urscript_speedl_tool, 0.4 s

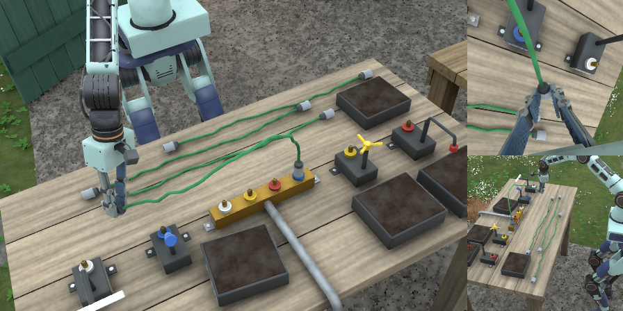R -340 809 674, -12 97 -23, -47 -26 -84, 23. Base. Camera 900, -6 71 71, 100 9 0

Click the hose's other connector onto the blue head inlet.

speedl(in_tool([0.081, -0.004, -0.030, -0.01, 0.56, 0.50]), a=5)
rq_move(254)
set_base([0.000, 0.000, 0.000])
